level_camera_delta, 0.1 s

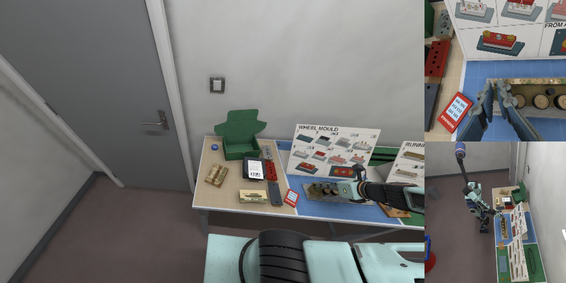R 540 646 334, -9 83 55, 99 0 16, 10. Base. Head 6 46. Camera 747, 0 72 70, 100 0 0

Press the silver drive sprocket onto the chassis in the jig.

R476475512489512501529 B500500500
